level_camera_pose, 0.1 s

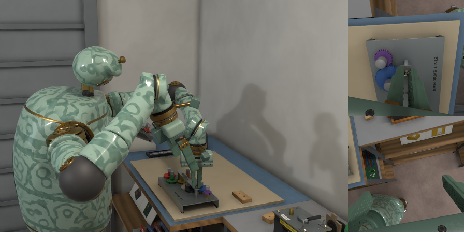R 29 364 1000, 39 91 14, 35 0 -94, 110. L 82 584 1348, 1 100 0, -100 1 -7, 8. Base. Camera 680, 0 24 97, 100 0 0
R507591500539591514535500406110 L520646587501600500400501493008 B500500500

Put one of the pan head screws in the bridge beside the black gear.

L520646587501600500408501540000
